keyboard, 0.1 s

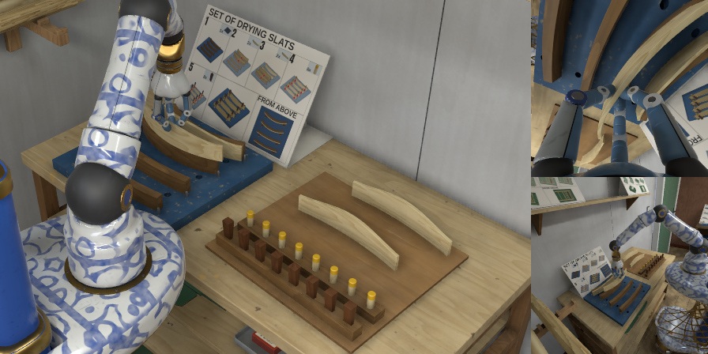R -205 1088 1650, -1 100 -1, 68 1 73, 4, tips 0 -15 147, 5 4 147, -7 4 146. Base. Camera 1240, 1 60 80, 100 -2 0

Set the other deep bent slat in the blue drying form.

> a6 f7 w4 x4
